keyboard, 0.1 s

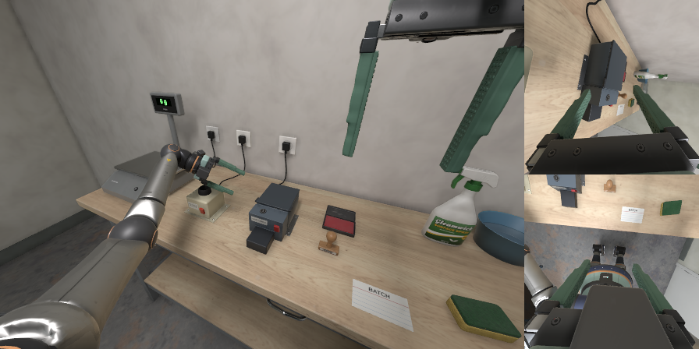R 141 72 183, 0 100 0, 91 0 -42, 80. L -95 348 575, 86 50 5, 50 -86 6, 80. Camera 508, 0 48 88, 100 0 0

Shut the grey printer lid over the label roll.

L> a4 r5 w1
